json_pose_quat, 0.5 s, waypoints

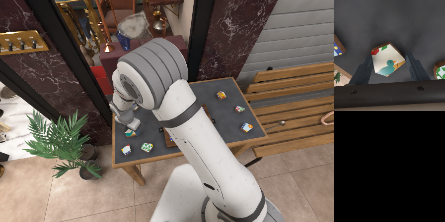R 221 497 25, 0 0 -100, -3 -100 0, 58. Base. Head 26 57. Camera -13 181 739, 49 24 -84, 44 -90 0
{"arm": {"position": [0.221, 0.497, 0.025], "rotation": [0.001, -1.000, 0.017, -0.001], "gripper": 0.058}, "base": [0.000, 0.000, 0.000], "head": [0.460, 0.988]}

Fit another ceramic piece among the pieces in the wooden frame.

{"arm": {"position": [0.223, 0.493, 0.050], "rotation": [0.001, -1.000, 0.017, -0.002], "gripper": 0.053}, "base": [0.001, 0.000, 0.000], "head": [0.457, 0.988]}
